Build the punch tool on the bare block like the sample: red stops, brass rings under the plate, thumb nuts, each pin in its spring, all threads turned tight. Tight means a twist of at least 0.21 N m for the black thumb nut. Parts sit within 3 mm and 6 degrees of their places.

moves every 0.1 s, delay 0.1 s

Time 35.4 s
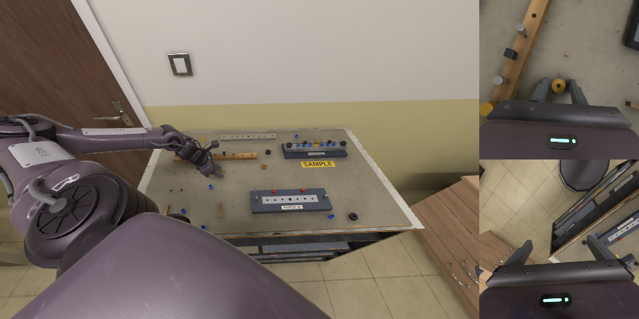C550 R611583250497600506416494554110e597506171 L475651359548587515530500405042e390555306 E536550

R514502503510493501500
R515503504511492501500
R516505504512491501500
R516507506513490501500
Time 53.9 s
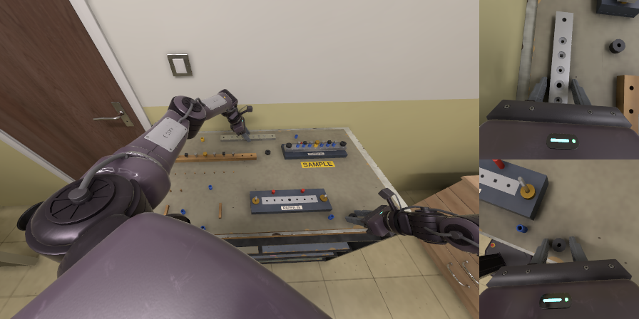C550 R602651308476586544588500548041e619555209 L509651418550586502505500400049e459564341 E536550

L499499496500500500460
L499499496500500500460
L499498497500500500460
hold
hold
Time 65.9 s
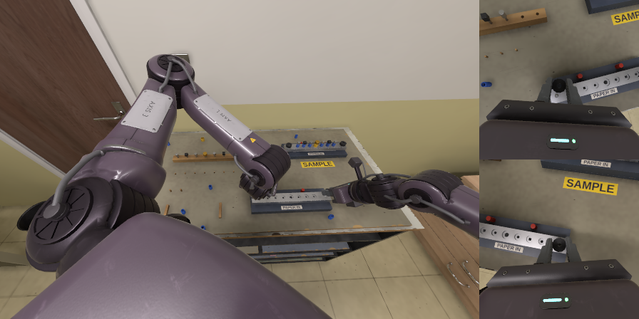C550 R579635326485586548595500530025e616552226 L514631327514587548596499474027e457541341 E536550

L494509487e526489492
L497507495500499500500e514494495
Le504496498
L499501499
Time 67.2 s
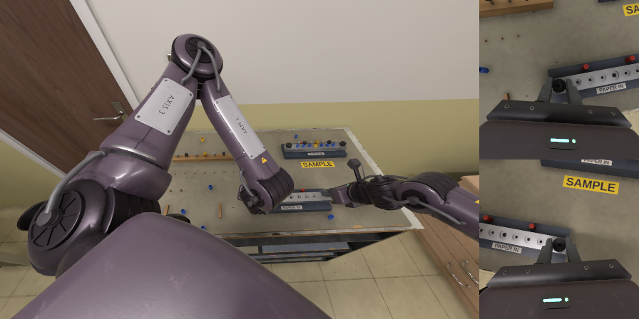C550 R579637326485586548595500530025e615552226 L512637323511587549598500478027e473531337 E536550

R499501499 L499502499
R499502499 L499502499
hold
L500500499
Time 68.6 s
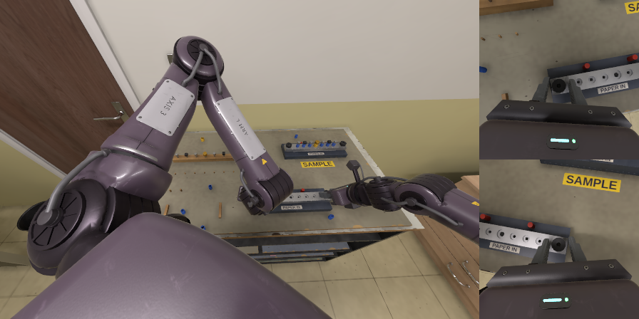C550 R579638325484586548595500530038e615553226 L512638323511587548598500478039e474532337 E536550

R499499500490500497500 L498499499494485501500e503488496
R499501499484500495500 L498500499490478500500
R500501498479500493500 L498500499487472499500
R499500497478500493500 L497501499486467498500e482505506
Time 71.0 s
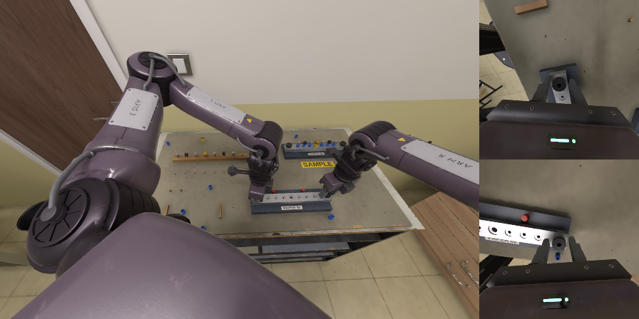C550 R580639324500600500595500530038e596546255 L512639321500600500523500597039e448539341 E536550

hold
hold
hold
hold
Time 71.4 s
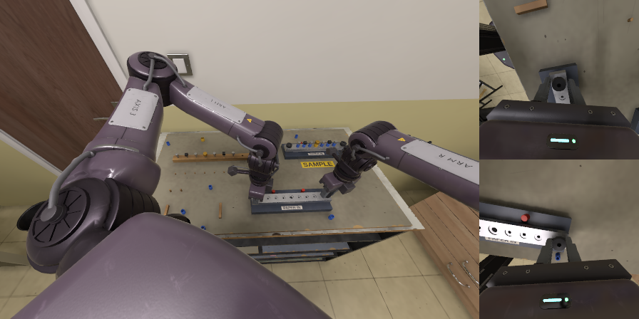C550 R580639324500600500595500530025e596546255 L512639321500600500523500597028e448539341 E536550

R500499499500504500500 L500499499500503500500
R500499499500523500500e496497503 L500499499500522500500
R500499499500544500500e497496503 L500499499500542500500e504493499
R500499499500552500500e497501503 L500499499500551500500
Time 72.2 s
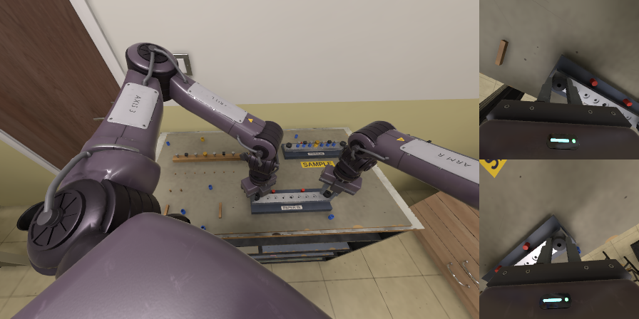C550 R580639324500600500579500438025e596545256 L512639321500600500592500539027e450535340 E536550

R499499498500553500500e498502502 L500499498500552500500
R498499499500554500500e498501502 L499499498500552500500
R498499499500554500500e497501503 L499499498500552500500e502502500
R498499499500554500500e497502503 L499499498500553500500
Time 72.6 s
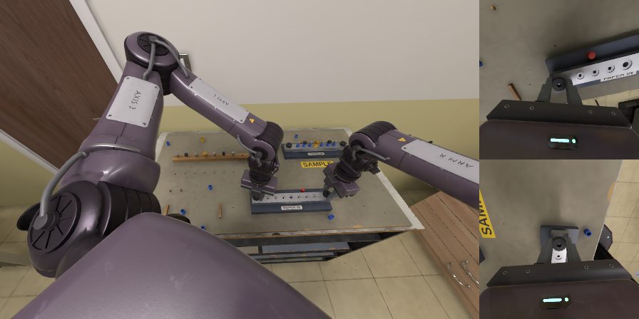C550 R580639324500600500508500400025e596545255 L512639321500600500592500460027e452531339 E536550

R498499499500554500500e497502503 L499499498500553500500
R498499500500553500500e496502504 L499499499500552500500e500504501
R499499500500554500500e497501503 L499499499500552500500
R499499500500554500500e497502503 L499499499500552500500
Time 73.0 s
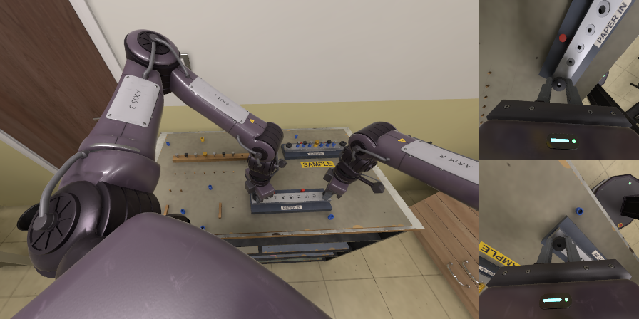C550 R579639324500600500432500427025e596545256 L512639321500600500534500406027e451531339 E536550

R499499500500554500500e496502504 L499499499500552500500e500504501
R499499500500554500500e497501503 L499499499500552500500
R499499501500554500500e497502503 L499499499500552500500
R499499501500554500500e497501503 L499499499500553500500e501501500
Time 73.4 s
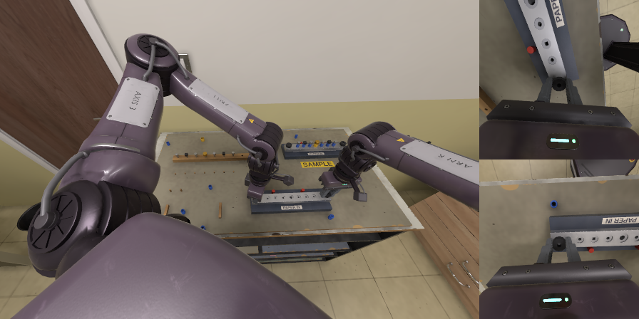C550 R579639324500600500400500501025e596545256 L512639321500600500457500410027e452531339 E536550

R500499501500551500500 L499499499500553500500e500506501
R500499501500540500500 L499499500500552500500
R500499500501526500500 L499499500500550500500
R500499500501513500500 L499499500500539500500
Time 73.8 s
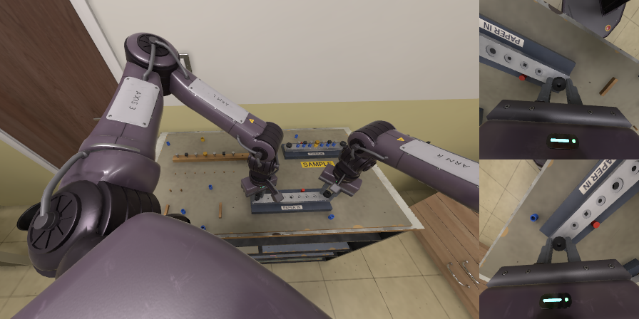C550 R579639324500600499426501568025e596547256 L512639321500600500405500469027e452531339 E536550

L499499500500525500500
L499499500500512500500
L499499500500504500500
hold
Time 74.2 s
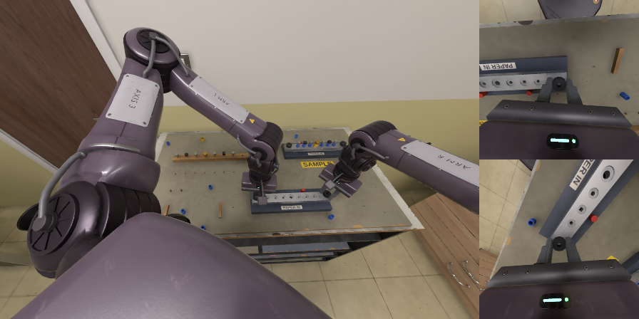C550 R579639324500600499435500576025e596548256 L512639321500600500401500511027e452530339 E536550

hold
R500499500501500500511 L499499500500499500510
L499499500500499500509
hold
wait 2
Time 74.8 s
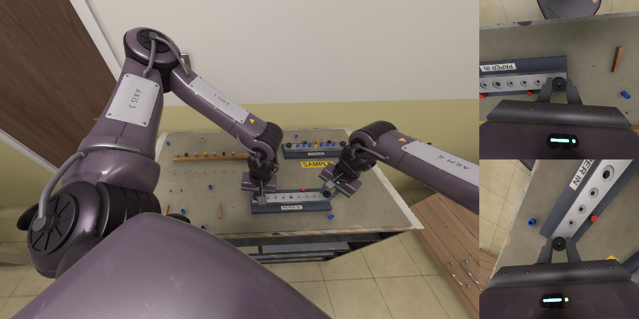C550 R579639324500600500435500576025e596548256 L512639321500600500401500512032e452529339 E536550

R501499499500499500500 L500500499
R500500498500487500500e495495504 L500500498500488500500
R500500498500466500500 L500499498500466500500
R500499498500451500500 L500499499500451500500
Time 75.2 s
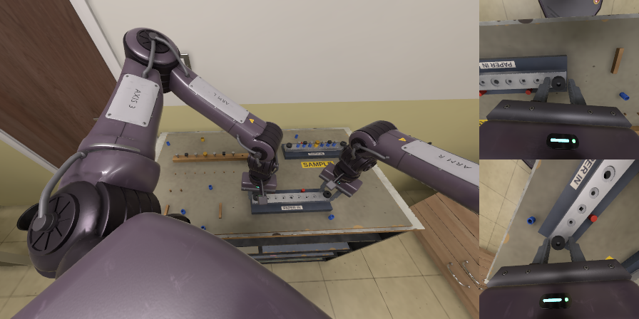C550 R579640324500600500429500570036e596547255 L512640321500600500400500504036e452530339 E536550

R499499498500447500500 L500499499500447500500e498509502
R499499499501447500500e493486504 L500499499500447500500
R500499499501447500500 L500499498500447500500
R500499498500447500500 L500499498500447500500e501508501
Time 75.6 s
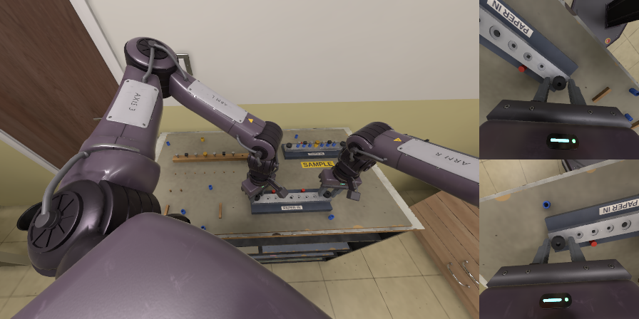C550 R579639324500600500400500500036e594541256 L512639321500600500426500432036e450534340 E536550

R500499498500447500500 L500500499501447500500
R500499498500447500500 L500500499500446500500
R500499498500447500500 L500499499500446500500
R500499499500447500500e497499503 L500499499500447501500e501506501
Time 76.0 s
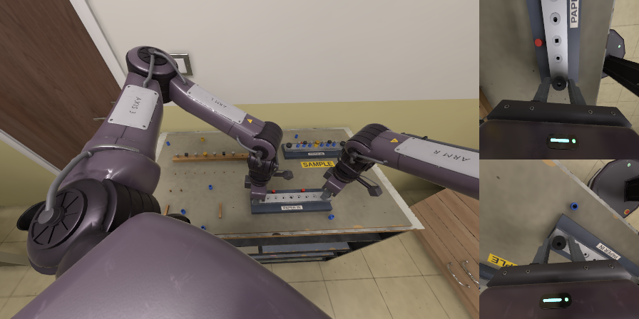C550 R579639324500600500432500427036e592535257 L512639321500600500500500400036e449538341 E536550

R500499498500446500500e499504502 L500499499500447500500
R501500498500447500500e499502501 L500499498500447500500
R500499499501447500500e499503502 L500499498500447500500
R500499499501447500500e499503502 L500500499500447500500
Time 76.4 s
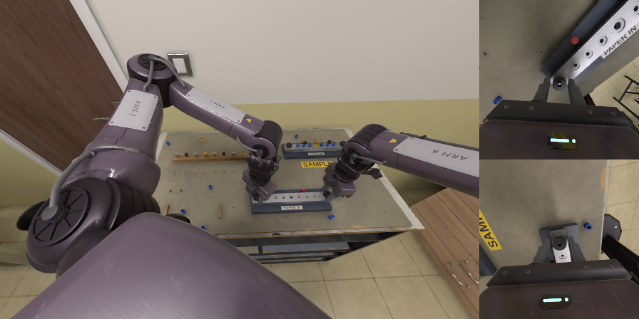C550 R579639324500600500507500400036e591534258 L512639321500600500573500432036e447541341 E536550

R500499498500447500500e498502502 L500500499500446501500
R500499498500446500500e497501503 L500499498500446501500
R500499498500446500500e498501502 L500499498501447500500
R500499498500447500500e499503502 L500499498501447500500e502499500
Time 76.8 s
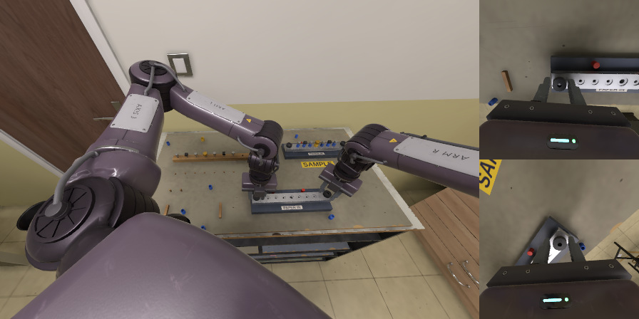C550 R579639324500600500578500438036e591534257 L512639321500600500600500507036e447544341 E536550

R500499498500447500500e499503502 L500499499500447500500e504495499
R500499499500447500500e498501502 L500499499500447500500
R500500499500447500500e498502502 L500500499500447500500
R500500499500447500500e499502501 L500500499500447500500e502500500
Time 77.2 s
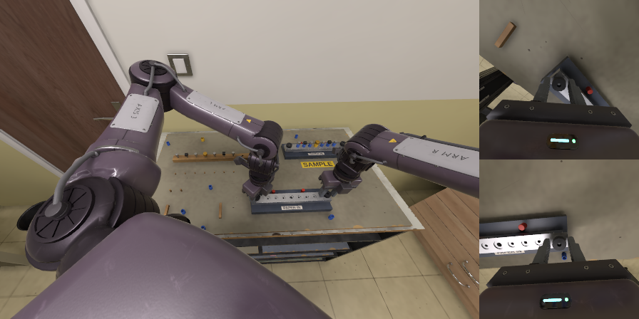C550 R579639324500600500599500515036e591535258 L512639321500600500563500578036e447544341 E536550

R500499498500447501500e499502501 L500499499500446500500e503496500
R500499498500447501500e498501502 L500498498500446500500
R501499498500446500500e498501502 L500499498500447500500
R500499499500454500500 L500500498500455500500
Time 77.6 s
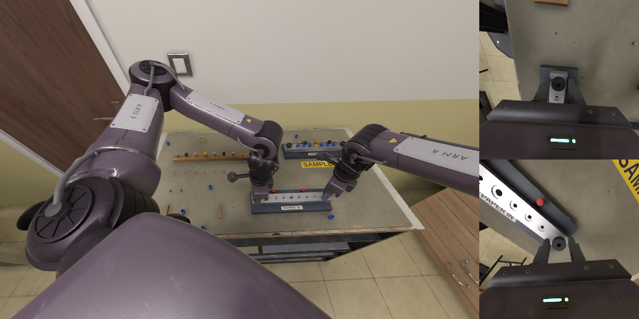C550 R579639324500600500557501582036e591534258 L512639321500600500486500599036e447544341 E536550

R500499499500468500500 L500500499500468500500
R500499499501481500500 L500499499500481500500
hold
R500500498500499500500 L500499498500499500500
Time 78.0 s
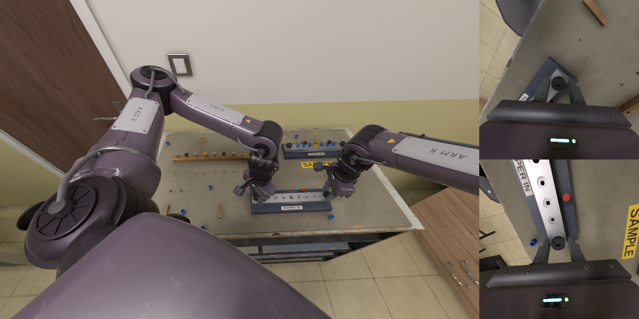C550 R580639324500600500508500600036e590532258 L512639321500600500439500579036e446546341 E536550

hold
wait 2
R500499498500500500480 L500499499500500500480
hold
hold
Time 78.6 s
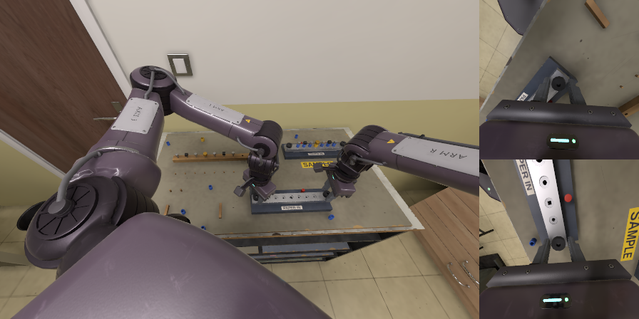C550 R580640324500600500507500600036e590532258 L512639321500600500438500578036e446546341 E536550

hold
hold
L499500499
R500499499501504500500 L499500499500504500500
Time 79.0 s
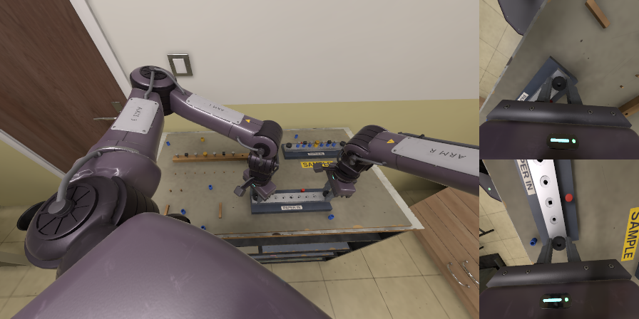C550 R580640324500600499507501600025e590532258 L512639321500600500438501578027e446546342 E536550

R500499499501523500500 L499500499500523501500
R500499499500543500500 L499500499501543500500e506493499
R500499499500551500500 L499500499500551500500
R500499499501553500500 L499500499500553500500
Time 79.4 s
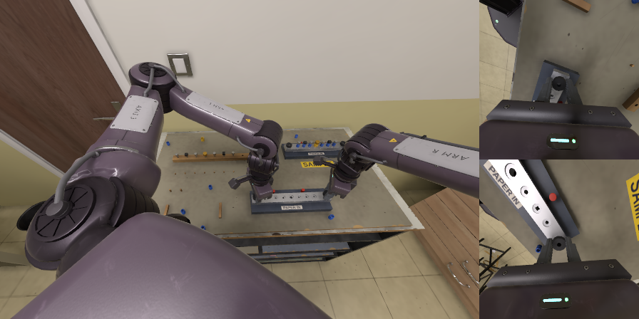C550 R579639324500600500549500587025e591535258 L512639321500600500478500597027e446544341 E536550

R500499499500554500500 L499500499501553500500e504493500
R500499499500554500500 L499500499501553500500
R500499499500553500500 L499500499500554500500
R499499499500553500500 L499500499500554500500e505492499
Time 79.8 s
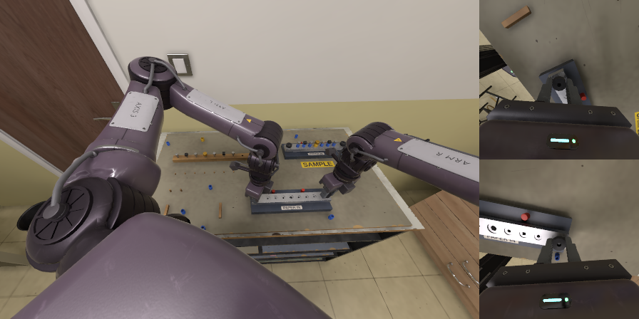C550 R579639324500600500597500523025e595542256 L512639321500600500556500583027e447542341 E536550

R499499499500553500500e500508501 L499500499501553500500
R499499499500553500500 L499500499500553500500
R499499499500553500500e498501502 L499500499500553500500
R499499499500553500500e498499502 L499500499500553500500
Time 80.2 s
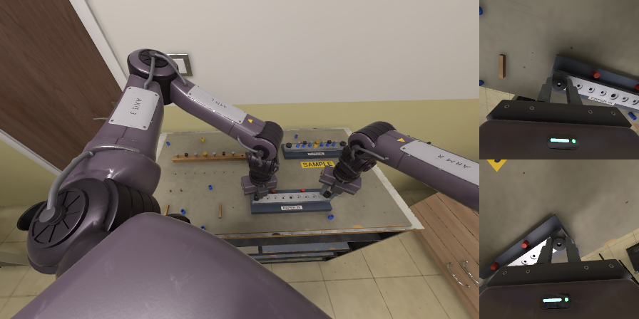C550 R579640324500600500583500444025e596546256 L512639321500600500599500516027e449538341 E536550

R499499499500553500500e498502502 L499500499500554500500
R499499499500553500500e498500502 L499500499500554500500
R499499499500553500500e498501502 L499500499500553500500
R499499499500553500500e498501502 L499500499500553500500
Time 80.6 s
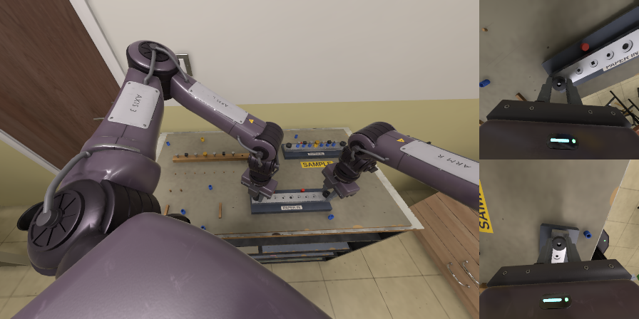C550 R579640324500600500516500401025e596546256 L512640321500600500579500438027e450535340 E536550

R499499499500554500500e498502502 L499500499500553500500
R499499499500554500500e497501503 L500500499500553500500e502499500
R499499499500554500500e498500502 L499500499500554500500
R499499499500553500500e498502502 L499500499500554500500
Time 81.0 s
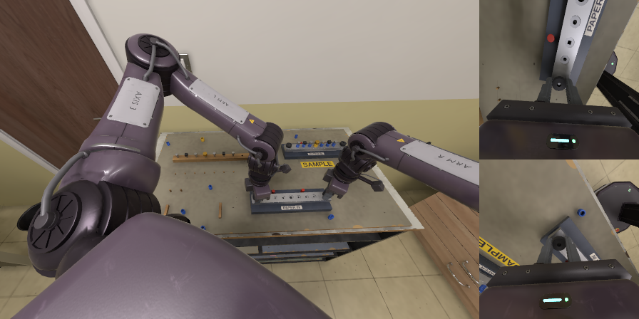C550 R579640324500600500438500421025e596545256 L512639321500600500509500400027e452532340 E536550

R499499499500553500500e496501503 L499500499499553500500e499503501
R499499499500553500500e497502503 L499500499499553500500e497509502
R499499500500553500500e497502503 L499500499499553500500
R499499500500554500500e497501503 L499500499500554500500e502500500
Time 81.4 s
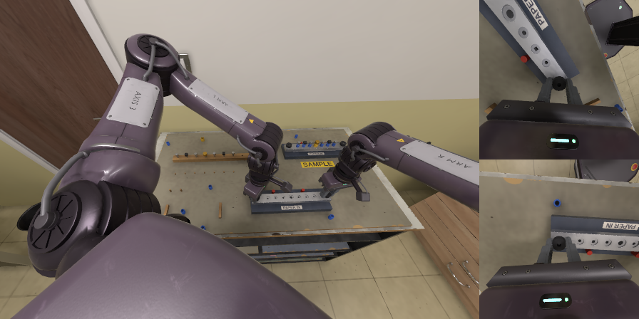C550 R579640324500600500400500491025e596546256 L512639321500600500433500426027e451532340 E536550

R500499499500553500500e497502503 L499500499500553500500e502503500
R500499499500551500500 L499500499500551500500
R500499499500540500500 L499500499500540500500
R500499499500526500500 L499500499500526500500
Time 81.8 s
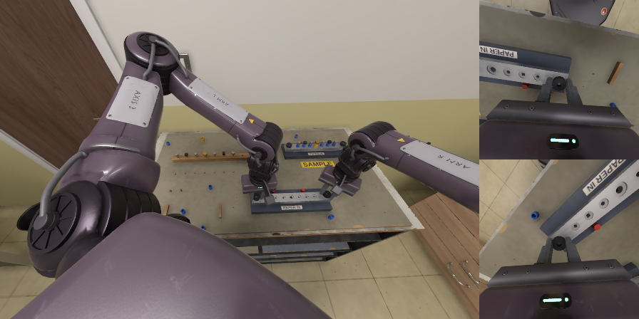C550 R579640324500600500423500564025e596547256 L512639321500600500400500495027e452531339 E536550

R500499499500512500500 L499500499500512500500
hold
hold
R500499500501500500511 L499500499500500500510
L499500499500500500509
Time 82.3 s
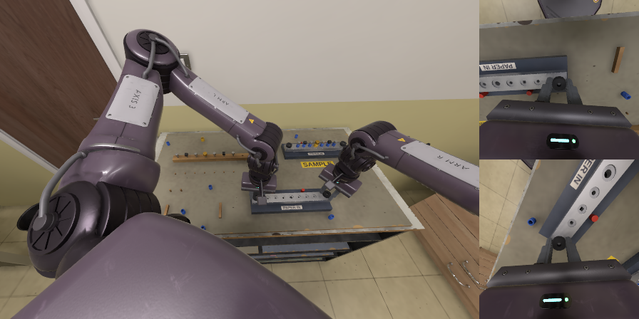C550 R579640324500600499434501575025e596549256 L512639321500600500401500511027e452530339 E536550

hold
hold
R499499498500500501500 L500499499500500500500
hold
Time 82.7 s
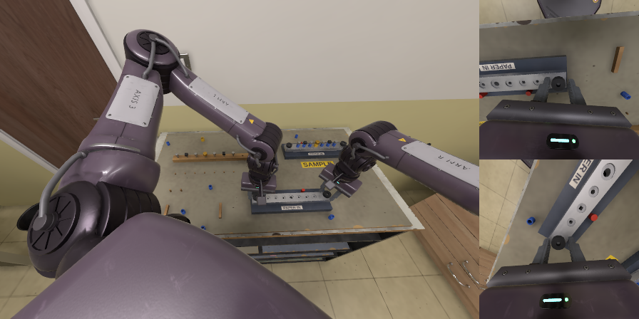C550 R580640324500600500434500575036e597549255 L512640321500600500401500511036e452530339 E536550

R500500498500496500500 L501499499500496500500
R500500498500477500500e497493503 L501499499500477500500
R500499499500457500500 L500499499500457500500
R499499499500449500500 L499500499500448500500
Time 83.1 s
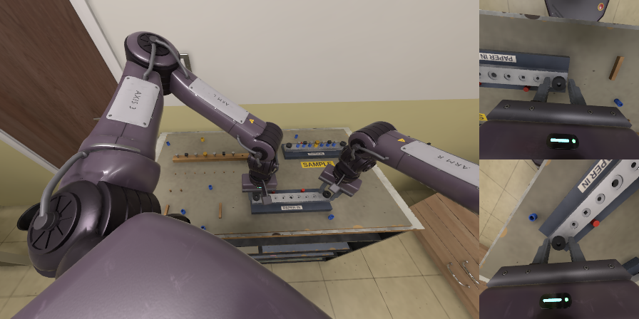C550 R580640324500600500418500557036e596548256 L512640321500600500401500487036e452531339 E536550

R499499498500447500500e494488504 L499500499500447500500
R500499498500447500500 L500499498500447500500
R500499498501447500500 L500499499501446500500
R500500498501447500500e493487504 L501499499501447500500e501506501
